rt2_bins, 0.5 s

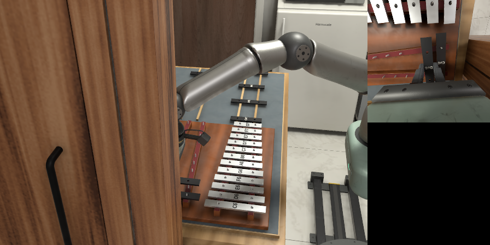R 625 366 937, 0 0 -100, -3 100 0, 24. Base. Camera 354 1282 1714, 21 -82 -53, -97 -23 -3

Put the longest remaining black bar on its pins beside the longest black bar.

0 128 128 114 128 128 127 207 128 128 128
